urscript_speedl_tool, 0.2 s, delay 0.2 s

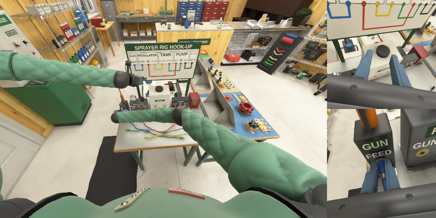R -362 774 673, -7 53 84, 100 0 9, 14. L -141 414 643, 36 47 81, 91 0 -41, 34. Base. Head -1 48. Camera 834, 0 75 66, 100 0 0

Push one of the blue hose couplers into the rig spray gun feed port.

speedl(in_tool([0.005, 0.001, 0.001, 0.00, 0.00, 0.00]), a=5) # right
rq_move(182) # right
speedl(in_tool([0.000, 0.001, -0.002, 0.00, 0.00, 0.00]), a=5) # left
rq_move(177) # left
set_base([0.000, 0.000, 0.00])
set_head([0.00, 0.00])
